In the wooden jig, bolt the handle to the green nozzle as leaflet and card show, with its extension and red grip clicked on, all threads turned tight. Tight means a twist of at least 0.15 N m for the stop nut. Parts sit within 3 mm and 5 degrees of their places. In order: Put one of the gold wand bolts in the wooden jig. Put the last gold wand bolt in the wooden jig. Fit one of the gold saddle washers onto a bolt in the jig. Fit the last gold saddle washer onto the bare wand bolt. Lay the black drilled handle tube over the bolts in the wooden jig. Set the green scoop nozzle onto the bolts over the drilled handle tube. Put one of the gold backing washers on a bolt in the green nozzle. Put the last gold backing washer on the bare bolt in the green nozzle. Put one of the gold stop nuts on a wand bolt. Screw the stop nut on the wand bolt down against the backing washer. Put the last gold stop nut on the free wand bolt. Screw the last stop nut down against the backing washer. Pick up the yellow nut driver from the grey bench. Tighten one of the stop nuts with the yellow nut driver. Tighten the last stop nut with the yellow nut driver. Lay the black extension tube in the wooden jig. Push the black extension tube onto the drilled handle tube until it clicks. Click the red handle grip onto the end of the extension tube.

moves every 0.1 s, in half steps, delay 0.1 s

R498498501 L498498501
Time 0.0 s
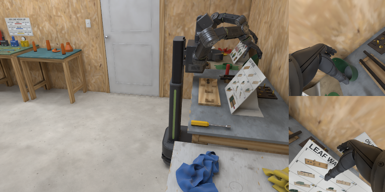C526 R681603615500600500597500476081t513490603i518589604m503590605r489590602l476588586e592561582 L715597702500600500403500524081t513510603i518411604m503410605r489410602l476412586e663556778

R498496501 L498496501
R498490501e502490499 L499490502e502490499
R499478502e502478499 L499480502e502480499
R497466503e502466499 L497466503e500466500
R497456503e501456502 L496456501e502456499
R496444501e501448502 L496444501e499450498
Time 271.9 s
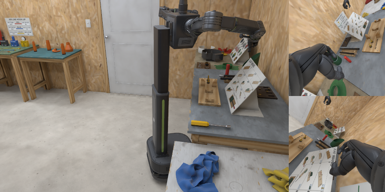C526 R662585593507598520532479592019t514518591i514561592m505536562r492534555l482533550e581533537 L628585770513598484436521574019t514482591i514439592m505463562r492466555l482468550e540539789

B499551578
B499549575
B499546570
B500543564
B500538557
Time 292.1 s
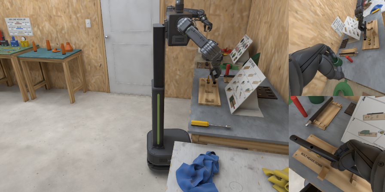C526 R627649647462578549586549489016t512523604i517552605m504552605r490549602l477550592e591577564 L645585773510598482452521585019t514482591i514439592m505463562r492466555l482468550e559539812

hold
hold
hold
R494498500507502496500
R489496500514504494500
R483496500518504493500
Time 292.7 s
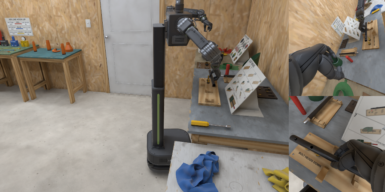C526 R626652647462578550587549489016t513523604i517552605m504552605r490549602l477550592e591579564 L645585773510598482452521585019t514482591i514439592m505463562r492466555l482468550e559539812

R482496499520506491500
R482496499520506491500
R483498500521506493500
R486504500517504494500
R489510500513504496500
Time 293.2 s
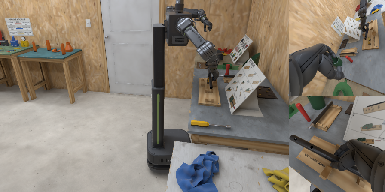C526 R623652648469572562589545492016t512523604i517552605m504552605r490549602l477550592e585577561 L645585773510598482452521585019t514482591i514439592m505463562r492466555l482468550e559539812

R493516499
R496522499
R497524500t502514496i500488496l501499500
R497526500
R497526500
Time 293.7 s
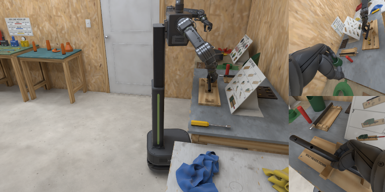C526 R622655648472569566590544493016t513523604i517552605m504552605r490549602l477550592e583579562 L645585773510598482452521585019t514482591i514439592m505463562r492466555l482468550e559539812

R499524499
R499516499
hold
hold
hold
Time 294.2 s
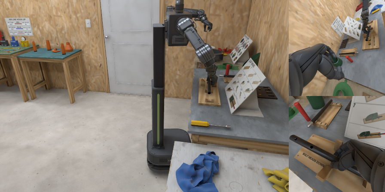C526 R622660648472569566590544493016t513523604i517552605m504551605r490549602l477550592e583582563 L645585773510598482452521585019t514482591i514439592m505463562r492466555l482468550e559539812

hold
R496502499499500501500
R496506499496500501500
R496508499493500502500
R499508499492500503500
R499508499492500503500
R500508500490500502500
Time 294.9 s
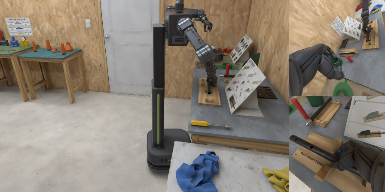C526 R622662648471571564589544491016t513523604i517552605m504551605r490549602l477550592e584583563 L645585773510598482452521585019t514482591i514439592m505463562r492466555l482468550e559539812

R499508499490500502500
R499508499490500502500
R499510499490500502500i500490497m499499500
R500512500489500503500
R499498499500500500500
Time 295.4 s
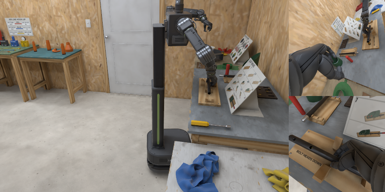C526 R622664648470575558589545488016t513522604i518551605m504551605r490548602l477550592e585585565 L645585773510598482452521585019t514482591i514439592m505463562r492466555l482468550e559539812

R500496497m501498499r500499499l499499500
R500496497506500500500
hold
hold
hold
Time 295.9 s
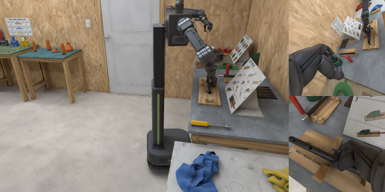C526 R622664648470575559588545488016t513522604i518551605m504551605r490548601l477549592e585585565 L645585773510598482452521585019t514482591i514439592m505463562r492466555l482468550e559539812

hold
R501498499501500501500
R501500499503502506500
R501502499503502508500t503516496r500501500l501499499
R501504499502504510500
R501506499502504510500
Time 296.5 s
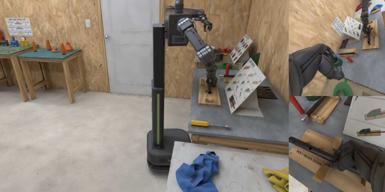C526 R622664648468574560587548488016t513522605i518550605m504550605r490548601l477549592e586584565 L645585773510598482452521585019t514482591i514439592m505463562r492466555l482468550e559539812

R501506499503504511500
R501510499499502510500l499500500
R503512500496502507500
R501498499500500500500
hold
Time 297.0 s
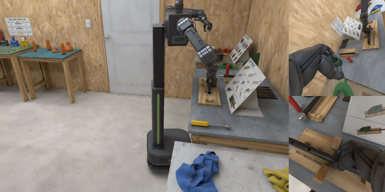C526 R622664647466572560584552485016t512521605i518548605m504550604r490549601l477549592e587584565 L645585773510598482452521585019t514482591i514439592m505463562r492466555l482468550e560539812

hold
hold
hold
hold
hold
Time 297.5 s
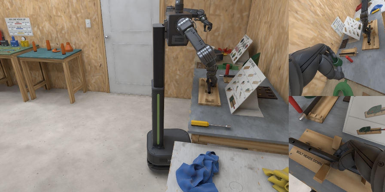C526 R622664647466572561585551486016t513522605i518550605m504550605r490549601l476549592e587584565 L645585773510598482452521585019t514482591i514439592m505463562r492466555l482468550e559539812

R503502500501500501500
R504506501501502504500
R504508501502504507500
R504510501502504510500
R501500499500500500500
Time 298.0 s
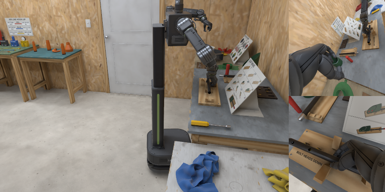C526 R622664647466571562583553485016t513521605i518549605m504550604r490549601l476549592e587584565 L645585773510598482452521585019t514482591i514439592m505463562r492466555l482468550e560539812

hold
hold
R503498500
hold
hold
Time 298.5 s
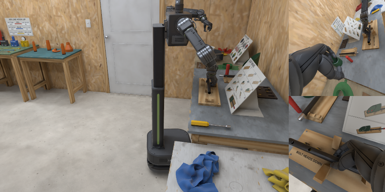C526 R622664647466571562584552485016t512521605i518549605m504550604r490549601l476549592e586584565 L645585773510598482452521585019t514482591i514439592m505463562r492466555l482468550e559539812

hold
R503500500500500503500
R503502500503502506500t505517495
R506504500503504508500
R506506500502504510500
R506510500
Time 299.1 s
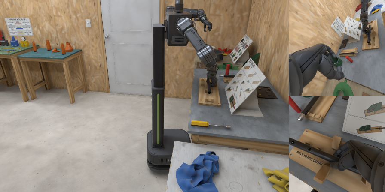C526 R622664647465570563583555485016t513521605i518549605m504550604r490549601l476549592e587584565 L645585773510598482452521585019t514482591i514439592m505463562r492466555l482468550e559539812

R506514500496502507500
R503500500500500500500
hold
hold
hold
